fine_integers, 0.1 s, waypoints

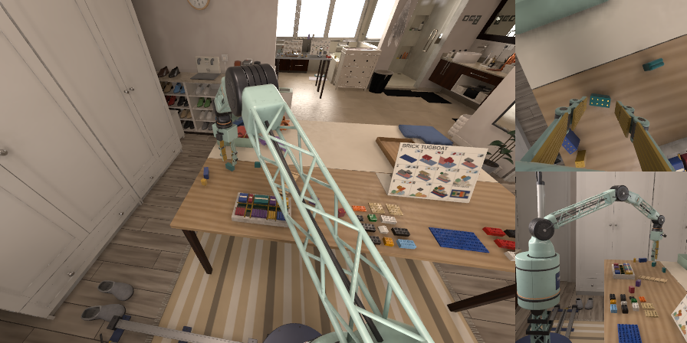R 912 516 84, -1 -1 -100, -46 -89 1, 72. Base. Camera 63 221 783, 73 10 -67, 13 -99 0
91175,51629,8383,30415,-7469,-203,7201,0,0,0

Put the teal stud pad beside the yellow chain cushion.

91475,51708,8146,30543,-7537,-42,7200,4,57,-2
